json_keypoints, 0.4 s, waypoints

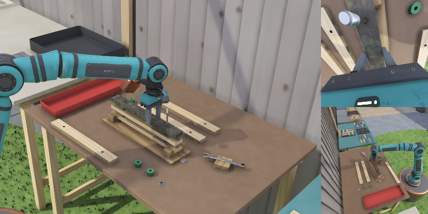R 654 -430 119, 0 1 -100, -98 22 0, 43. Camera -587 -1222 1052, 73 45 -51, 54 -84 3
{"arm": {"points": [654.4, -430.8, 238.7, 685.1, -437.1, 118.6, 623.2, -423.2, 118.8]}}

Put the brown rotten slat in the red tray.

{"arm": {"points": [656.2, -422.6, 363.8, 682.8, -428.0, 243.7, 629.2, -415.9, 243.8]}}
